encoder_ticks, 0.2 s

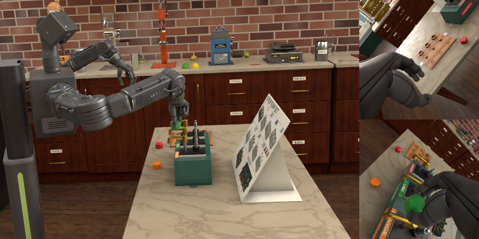R joints 99 81 -87 106 117 -72 -38, 451 -319 1003, -1 0 -100, 46 89 0, 28, tips 13 19 104, 20 60 105, 5 59 105, -8 36 47, -18 35 43. L joints 147 95 -119 125 101 -78 3, 392 332 1052, 1 0 -100, -85 52 0, 33, tips 12 -17 105, 20 -62 105, 5 -62 105, -8 -34 55, -18 -33 50. Torso joints 649. Base. Camera 19 -1919 1448, 26 93 -25, 96 -28 -5
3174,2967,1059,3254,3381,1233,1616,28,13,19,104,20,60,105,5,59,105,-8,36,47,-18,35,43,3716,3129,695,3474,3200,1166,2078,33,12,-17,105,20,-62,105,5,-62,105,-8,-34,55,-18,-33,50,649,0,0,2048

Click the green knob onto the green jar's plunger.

3190,2829,1030,3153,3366,1266,1644,13,14,32,101,19,54,104,5,53,103,-8,36,47,-18,34,43,3717,3129,696,3474,3201,1165,2077,32,12,-17,105,20,-62,105,5,-62,105,-9,-34,55,-17,-33,49,649,0,0,2048
